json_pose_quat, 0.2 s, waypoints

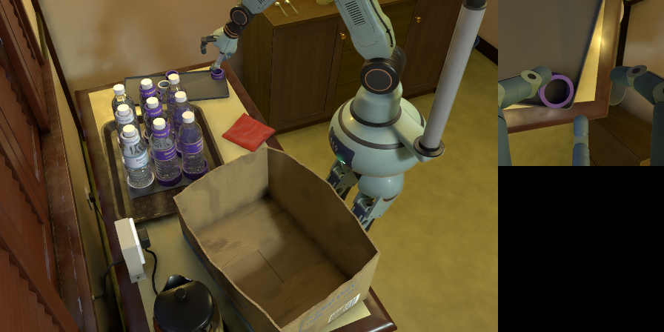R 380 -436 77, 31 -41 -86, -44 -86 25, 67, tips 0 -42 146, 36 21 146, -36 21 146. Base. Camera 847 907 1021, -28 -62 -73, -91 41 0
{"arm": {"position": [0.380, -0.436, 0.077], "rotation": [0.174, 0.944, -0.195, 0.199], "gripper": 0.067, "thumb": [0.000, -0.042, 0.146], "index": [0.036, 0.021, 0.146], "middle": [-0.036, 0.021, 0.146]}, "base": [0.000, 0.000, 0.000]}

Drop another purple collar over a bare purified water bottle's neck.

{"arm": {"position": [0.380, -0.438, 0.042], "rotation": [0.174, 0.945, -0.191, 0.199], "index": [0.036, 0.020, 0.147], "middle": [-0.035, 0.021, 0.146]}, "base": [0.000, 0.001, 0.000]}
